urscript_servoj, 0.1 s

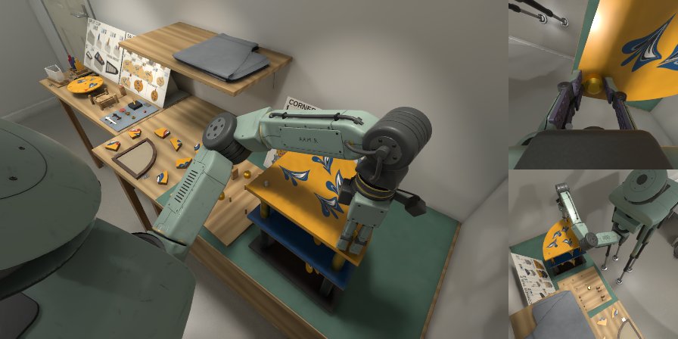R joints 2 116 61 94 -121 -114 156, 463 -352 1120, 0 1 -100, 100 7 0, 37. Torso joints 612. Base. Camera 116 -300 1604, 64 29 -71, 41 -91 0
servoj([0.0298, 2.0247, 1.0613, 1.6422, -2.1128, -1.9948, 2.7277])
rq_move(176)
set_torso([0.612])
set_base([0.000, 0.000, 0.0000])

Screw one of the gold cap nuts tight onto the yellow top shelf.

servoj([-0.0179, 2.1070, 1.1196, 1.6379, -2.1760, -1.9217, 2.3088])
rq_move(164)
